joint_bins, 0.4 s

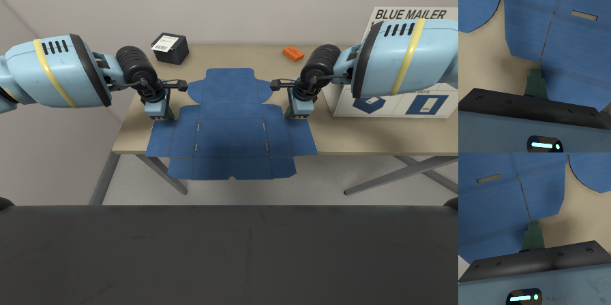R joints 136 35 -124 95 -89 58 -33, 582 -215 14, 18 0 -98, 98 2 18, 0. L joints 123 40 -105 96 -99 70 -31, 577 213 14, 18 -1 -98, -98 0 -18, 0. Torso joints 341. Base. Head 0 62. Camera 200 0 442, 47 0 -88, 0 -100 0

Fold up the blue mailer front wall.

130 132 127 143 121 128 144 0 128 135 127 137 127 128 128 1 128 128 128 128 128 128
